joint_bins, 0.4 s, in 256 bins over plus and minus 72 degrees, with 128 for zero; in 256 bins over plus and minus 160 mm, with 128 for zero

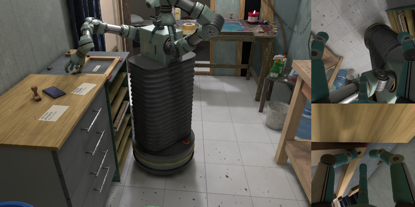R joints 110 17 -110 85 -144 120 -101, 617 -183 969, 35 -50 -79, 45 -65 62, 29, tips 0 -21 146, 20 11 146, -20 12 146. L joints 170 58 -122 104 -117 164 -75, 273 360 1210, 0 0 -100, 68 -74 0, 142, tips 0 82 147, 71 -41 147, -71 -41 147. Torso joints 265. Base. Camera 1113 1346 1599, -53 -68 -51, -78 62 -2

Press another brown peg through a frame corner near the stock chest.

128 128 128 128 128 128 128 77 128 128 128 128 128 128 128 128 128 128 128 128 128 128 128 128 255 128 128 128 128 128 128 128 128 128 128 128 128 128
